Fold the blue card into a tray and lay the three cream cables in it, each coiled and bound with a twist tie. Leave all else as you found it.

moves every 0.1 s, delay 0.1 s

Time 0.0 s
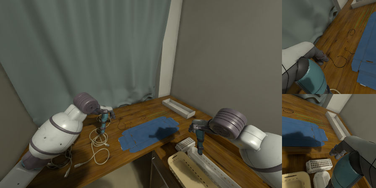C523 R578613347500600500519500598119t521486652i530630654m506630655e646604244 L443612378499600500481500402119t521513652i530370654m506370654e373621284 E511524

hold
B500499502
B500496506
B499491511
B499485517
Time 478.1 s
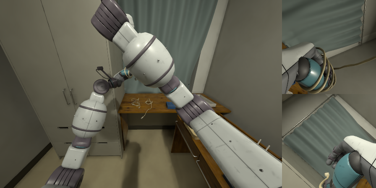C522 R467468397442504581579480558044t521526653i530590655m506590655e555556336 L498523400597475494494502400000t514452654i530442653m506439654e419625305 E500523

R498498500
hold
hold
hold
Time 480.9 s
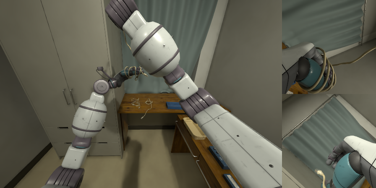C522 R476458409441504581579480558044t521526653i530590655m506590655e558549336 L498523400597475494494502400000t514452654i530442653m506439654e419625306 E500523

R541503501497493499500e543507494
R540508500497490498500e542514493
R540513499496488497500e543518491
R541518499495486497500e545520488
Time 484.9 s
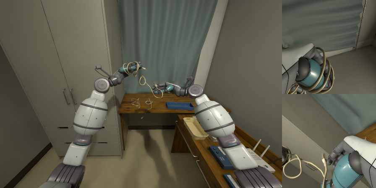C522 R525559408403519488488500599044t521526653i530590655m506590655e611615298 L496516402592462492492500400000t513451654i530441653m505438654e420623307 E500523

R470518499 L496488504
R469516499500498501500 L496488503500500499500
R467516499 L496489503
R467515500500500500500 L496489504
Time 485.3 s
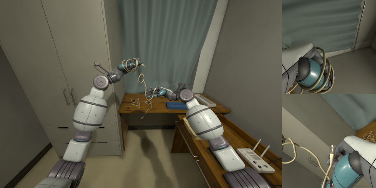C522 R511568407403517482482500598044t521526653i530590655m506590655e604620299 L494511404591459492491500400000t514451654i530441654m505438655e420620310 E500523

R467512500 L496487504
R467514500 L496489504
R466514499 L496489503
R467514498 L496489503
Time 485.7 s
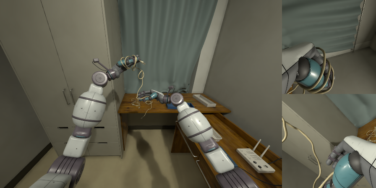C522 R498573407403517483482500598044t521526653i530590655m506590655e597623300 L493506406591459492491500400000t514451654i530441654m505438655e419617312 E500523

R467514497 L497491503
R467514497 L498493503
R467514496 L498494502
R468513495 L498495501
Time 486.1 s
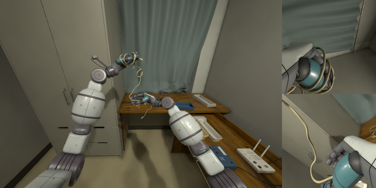C522 R483579406403517483482500598044t521526653i530590655m506590655e589626301 L491502407591459492491500400000t514451654i530441654m505438655e419614314 E500523

R467514493 L499497501
R468514492 L500498500
R468514491
R468515491e486507498
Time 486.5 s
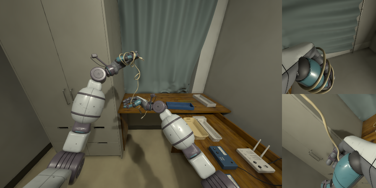C522 R472585404403517482482500598044t521526653i530590655m506590655e582630300 L491501407591459492492500400000t514451654i530441654m505438655e419613315 E500523

R468514491
R471513492 L500499500
R481509494
hold
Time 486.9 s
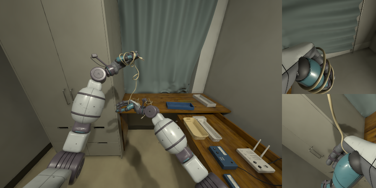C522 R458591400403517483482500598044t521526653i530590655m506590655e575633299 L491501407591459492492500400000t514451654i530441654m505438655e419613315 E500523

hold
hold
hold
hold
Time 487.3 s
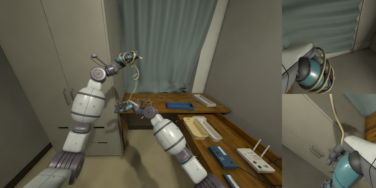C522 R457591400403517483482500598044t521526653i530590655m506590655e574634299 L491501407591459492492500400000t514451654i530441654m505438655e418612315 E500523

L499501501
hold
hold
hold
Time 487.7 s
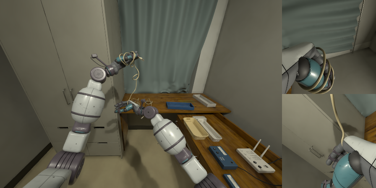C522 R457592400403517483482500598044t521526653i530590655m506590655e575634299 L491501407591459492492500400000t514451654i530441654m505438655e419613315 E500523

hold
R518499503
R537499505
R549499507
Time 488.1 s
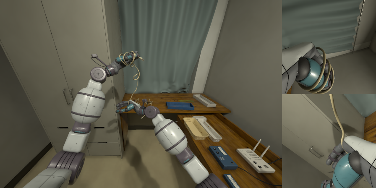C522 R462591401403517483483500598044t521526653i530590655m506590655e576634299 L491501407591459492492500400000t514451654i530441654m505438655e419613315 E500523

R548499506
R547499507
R545500508
R544502509
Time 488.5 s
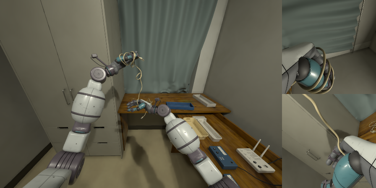C522 R481591403403517483483500598044t521526653i530590655m506590655e587633296 L491501407591459492492500400000t514451654i530441654m505438655e418613315 E500523

R544502510 L500500500
R545504510
R545506511
R544508513
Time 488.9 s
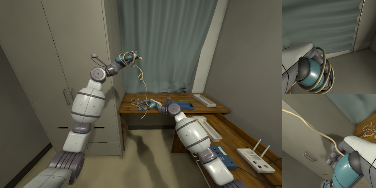C522 R498592407403517483483500598044t521526653i530590655m506590655e595631293 L491501407591459492492500400000t514451654i530441654m505438655e419613315 E500523

R543509514
R543509515
R543510515
R542510514
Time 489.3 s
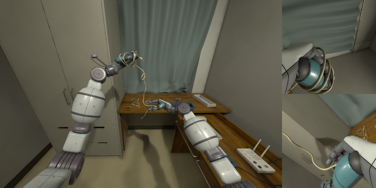C522 R518596413403517483482500598044t521526653i530590655m506590655e600629292 L491501407591459492492500400000t514451654i530441654m505438655e419613315 E500523

R540509513
R525506509
hold
R499501500
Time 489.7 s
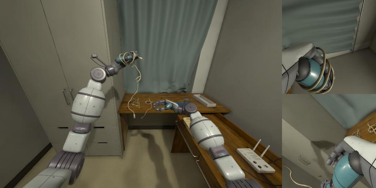C522 R532599417403517483482500598044t521526653i530590655m506590655e602627293 L491501407591459492492500400000t514451654i530441654m505438655e418613315 E500523

R499500499
hold
hold
hold
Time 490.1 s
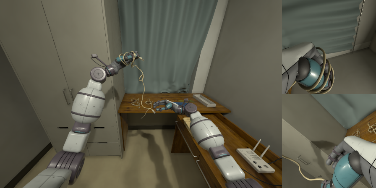C522 R532599417403517483482500598044t521526653i530590655m506590655e603627293 L491501407591459492492500400000t514451654i530441654m505438655e419613315 E500523

hold
hold
hold
hold
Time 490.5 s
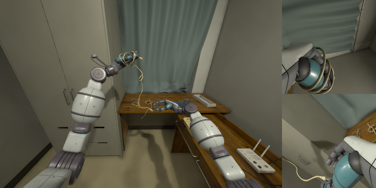C522 R532599417403517483482500598044t521526653i530590655m506590655e603627293 L491501407591459492492500400000t514451654i530441654m505438655e419613315 E500523

hold
hold
hold
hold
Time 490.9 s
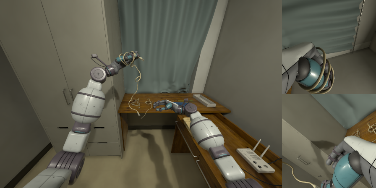C522 R532599417403517483482500598044t521526653i530590655m506590655e603627293 L491501407591459492492500400000t514451654i530441654m505438655e419613315 E500523

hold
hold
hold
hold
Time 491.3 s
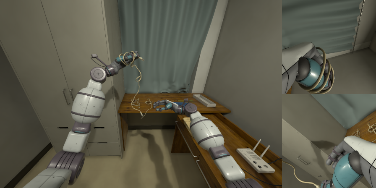C522 R532599417403517483482500598044t521526653i530590655m506590655e603627293 L491501407591459492492500400000t514451654i530441654m505438655e419613315 E500523

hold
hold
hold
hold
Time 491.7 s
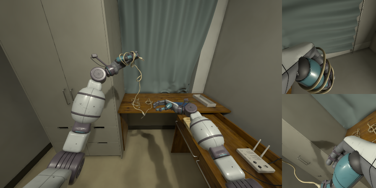C522 R532599417403517483482500598044t521526653i530590655m506590655e603627293 L491501407591459492492500400000t514451654i530441654m505438655e419613315 E500523

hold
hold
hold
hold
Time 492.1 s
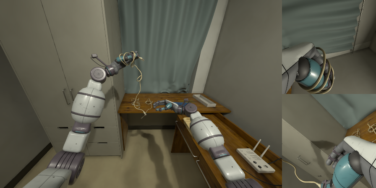C522 R532599417403517483482500598044t521526653i530590655m506590655e603627293 L491501407591459492492500400000t514451654i530441654m505438655e419613315 E500523

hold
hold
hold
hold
